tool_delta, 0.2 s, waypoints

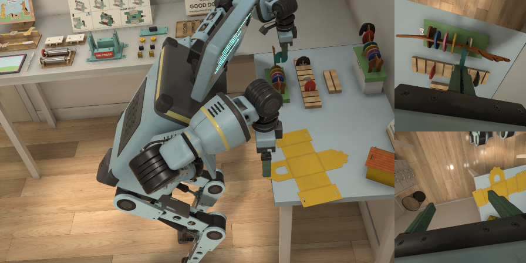R 70 941 815, 0 100 0, 2 0 100, 110. L 215 1117 1491, 1 100 0, 0 0 100, 3. Base. Camera 1268, -9 71 70, 99 12 0

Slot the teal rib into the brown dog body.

R500500500 L517496507500501500497 B500500500
